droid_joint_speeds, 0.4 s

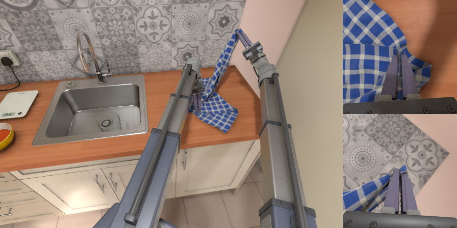R joints -20 233 234 124 -50 26, 957 322 1248, 39 82 42, 57 -57 59, 3. L joints 21 160 160 14 -108 30, 675 351 927, -20 -32 -93, -75 65 -6, 6. Torso joints 658. Camera 25 49 1611, 56 41 -72, 59 -81 0

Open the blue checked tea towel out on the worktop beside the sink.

[0.00, -0.001, -0.001, 0.00, 0.00, 0.00, 1.00, 0.17, -0.022, -0.022, 0.48, 0.04, -0.37, 0.95, 0.002]
